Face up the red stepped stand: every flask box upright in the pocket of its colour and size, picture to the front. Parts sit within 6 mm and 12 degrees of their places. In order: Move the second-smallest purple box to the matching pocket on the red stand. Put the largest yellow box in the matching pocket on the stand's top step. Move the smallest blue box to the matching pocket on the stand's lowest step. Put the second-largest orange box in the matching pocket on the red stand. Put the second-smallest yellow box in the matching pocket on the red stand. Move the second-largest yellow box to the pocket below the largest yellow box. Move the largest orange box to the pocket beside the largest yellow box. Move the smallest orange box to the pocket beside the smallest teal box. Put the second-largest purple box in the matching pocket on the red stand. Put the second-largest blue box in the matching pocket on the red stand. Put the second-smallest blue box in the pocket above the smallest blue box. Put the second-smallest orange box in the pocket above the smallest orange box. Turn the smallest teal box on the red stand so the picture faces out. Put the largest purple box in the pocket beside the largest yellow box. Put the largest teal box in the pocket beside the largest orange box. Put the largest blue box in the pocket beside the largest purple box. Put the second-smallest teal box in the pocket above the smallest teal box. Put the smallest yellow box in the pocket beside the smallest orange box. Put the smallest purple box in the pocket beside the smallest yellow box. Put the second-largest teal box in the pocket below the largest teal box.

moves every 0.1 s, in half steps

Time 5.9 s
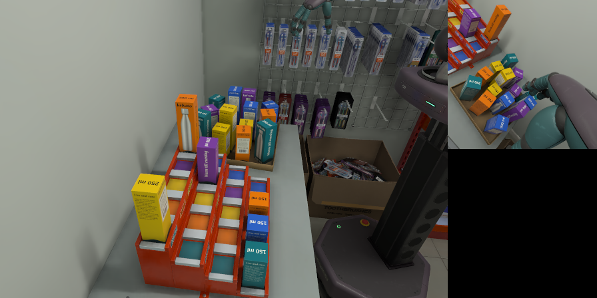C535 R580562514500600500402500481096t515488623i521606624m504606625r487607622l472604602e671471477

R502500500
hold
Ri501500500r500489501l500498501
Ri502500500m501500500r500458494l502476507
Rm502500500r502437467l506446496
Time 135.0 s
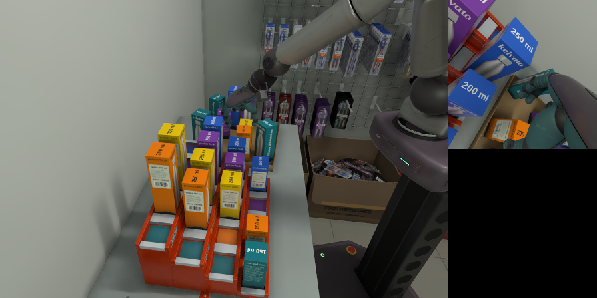C535 R521619461514597519402511518065t515507624i524586625m506587626r490540566l479539560e594507409

R510510530504432502500
R510512530502434502500
R510512530502432500500
R510512532502430502500
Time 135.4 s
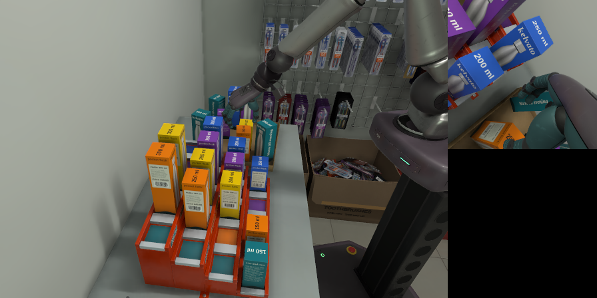C535 R522621466506597524403511480065t515507624i524586625m506587626r490540566l479539560e598501436

R510514532502428502500
R512518532502428502500
R512518534502428502500
R512520532502428502500e497530574
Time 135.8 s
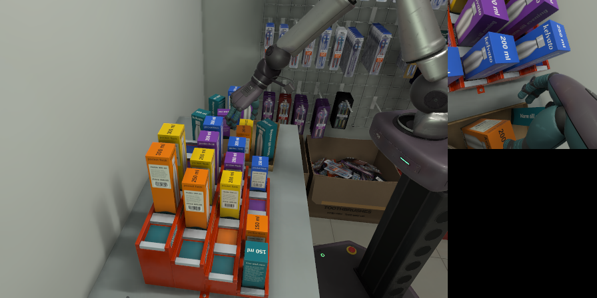C535 R523624472494596526419511443065t515507624i524586625m506587626r490540566l479539560e600504455

R512520532502428504500e491532564
R512522530500428504500
R512520530500430502500
R510520528500432502500
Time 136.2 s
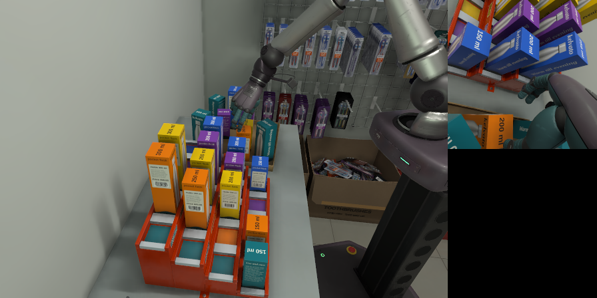C535 R524628477483596521449510415065t515507624i524586625m506587626r490540566l479539560e599509465

R510520526502436502500
R510518524502442502500
R510516522502448502500
R508514518500456502500
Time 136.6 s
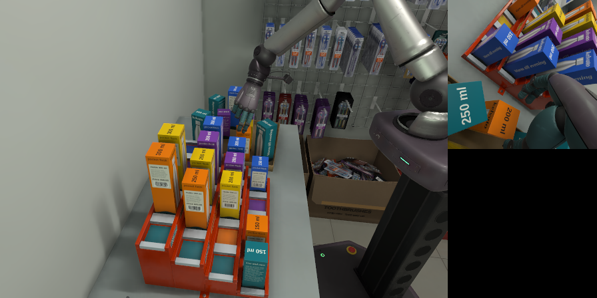C535 R524631480476596516476510403065t515507624i524586625m506587626r490540566l479539560e596516472

R506512514500464502500
R504508510500476500500
hold
R502500500500496500500
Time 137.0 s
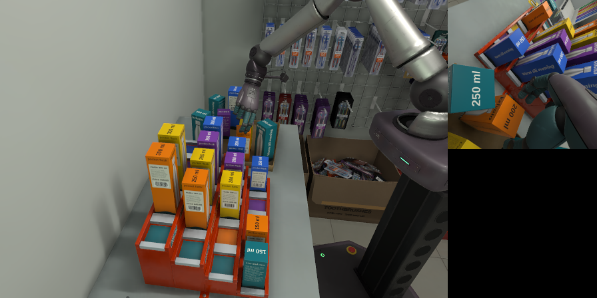C535 R525633482473596512493510401065t515507624i524586625m506587626r490540566l479539560e594519475

hold
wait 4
R502498496
R504498494
hold
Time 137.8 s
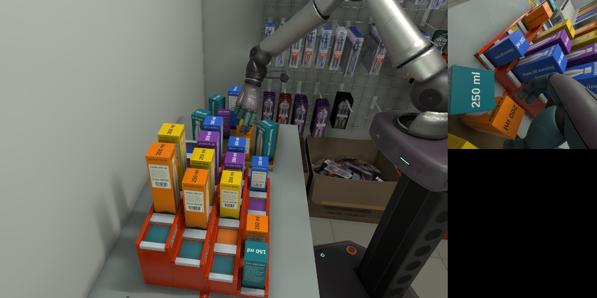C535 R525633482473596512493510401065t515507624i524586625m506587626r490540566l479539560e594519475

hold
hold
R502500500
R502510500
R502520500500498500500
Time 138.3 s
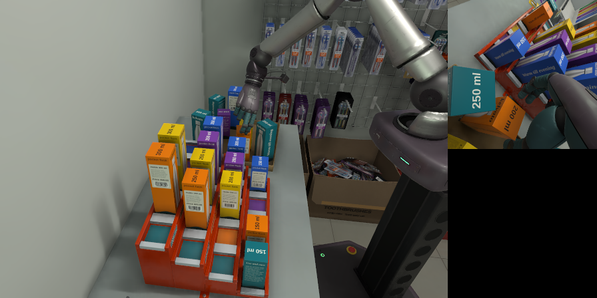C535 R525633481473596512493510401065t515507624i524586625m506587626r490540566l479539560e594519475

R502534500
R502542500
R502542498
R502534498
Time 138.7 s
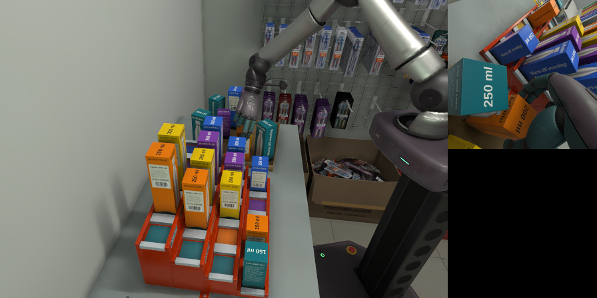C535 R525640481473596511494510401065t515507624i524586625m506587626r490540566l479539560e592523477

R502518498
hold
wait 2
R502502500t500505500i500495500m500495500
hold
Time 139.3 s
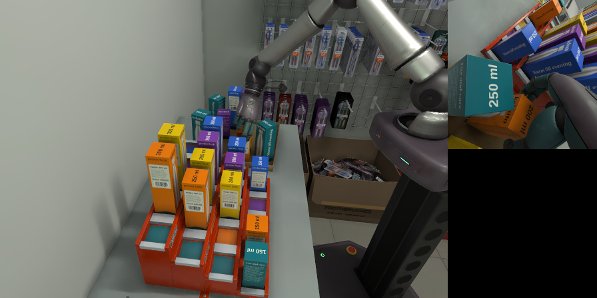C535 R525642481473596511494510401064t515507624i524586625m506586626r490540566l479539560e591525478

Rt499505500i500495500m500495500
R502500498t499504500i500495500m500495500
Rt500504500i500495500m500495500
Rt500504500i500495500m500494500
